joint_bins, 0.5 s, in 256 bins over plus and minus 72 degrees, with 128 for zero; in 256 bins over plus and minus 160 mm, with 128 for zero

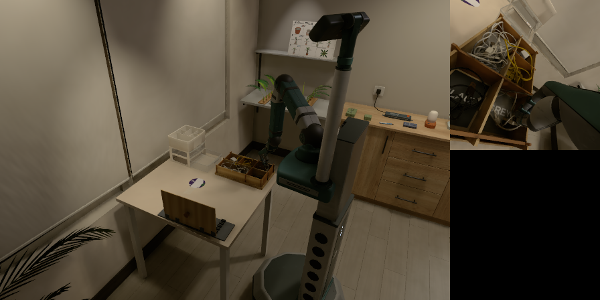R joints 36 57 121 -28 -22, 414 -259 76, -20 -14 -97, 94 -31 -15, 0, tips 15 42 124, 24 48 125, 6 48 125. Torso joints 757. Base. Camera -329 1239 1151, 50 -70 -51, -82 -58 0

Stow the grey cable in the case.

125 139 124 120 128 0 128 128 128 128 128 128 128 128 128 128 128 128 128
